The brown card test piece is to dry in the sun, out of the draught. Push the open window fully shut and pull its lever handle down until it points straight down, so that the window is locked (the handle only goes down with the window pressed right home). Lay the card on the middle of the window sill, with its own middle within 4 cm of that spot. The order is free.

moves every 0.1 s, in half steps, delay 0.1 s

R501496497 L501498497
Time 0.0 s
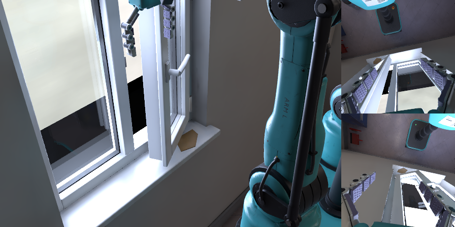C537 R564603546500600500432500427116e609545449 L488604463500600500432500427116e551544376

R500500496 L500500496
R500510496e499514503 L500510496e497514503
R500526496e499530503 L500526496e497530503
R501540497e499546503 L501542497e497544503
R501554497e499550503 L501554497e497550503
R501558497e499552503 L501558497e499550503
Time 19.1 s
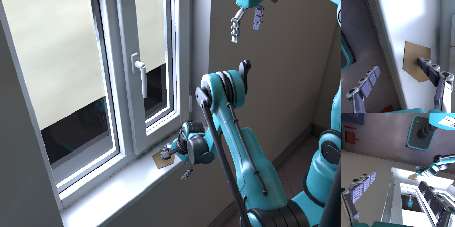C537 R564638546500600500432500427116e609580449 L496765517472592527433461563104e529629447

L430500418
L438500430
L453500445
L466498462
L482488477
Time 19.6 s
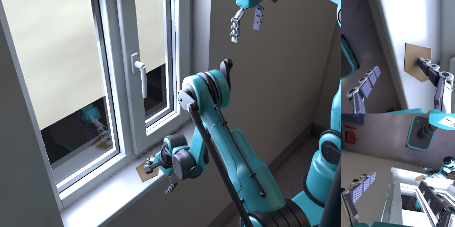C537 R564638546500600500432500427116e609580449 L483765502472592527433461563104e520627442

L493474488497500499512
L502452493
L509432490
L517418483
L525410475
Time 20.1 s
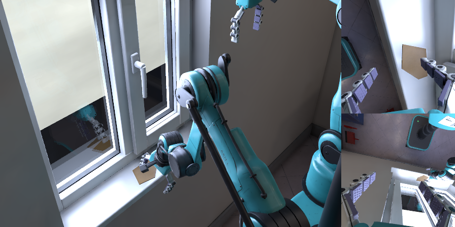C537 R564638546500600500432500427116e609580449 L482757499473593526432463564116e522617437

L531410469
L534416465
L533432468
L528448472
L517468483
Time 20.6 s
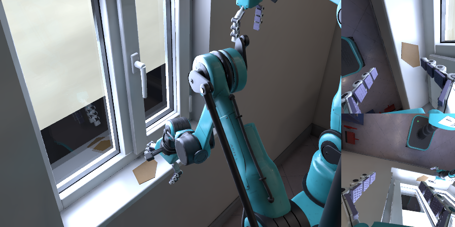C537 R564638546500600500432500427116e609580449 L488739493473593526432463564116e529602426

hold
hold
L501498497
hold
hold
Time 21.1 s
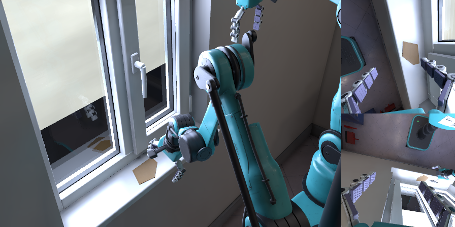C537 R564638546500600500432500427116e609580449 L490737492473593526432463564116e530601425

hold
hold
hold
hold
hold
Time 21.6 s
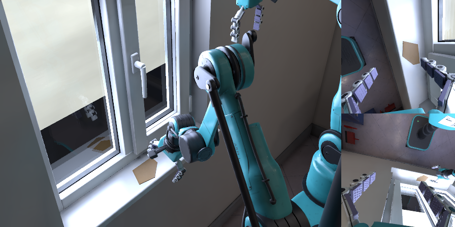C537 R564638546500600500432500427116e609580449 L490737492473593526432463564116e530601425

hold
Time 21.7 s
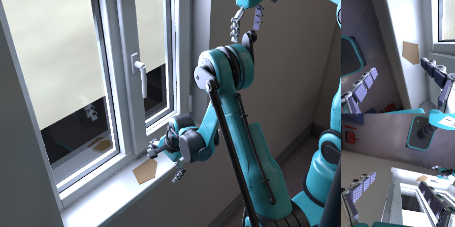C537 R564638546500600500432500427116e609580449 L490737492473593526432463564116e530601425

hold
hold
hold
hold
hold
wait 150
done
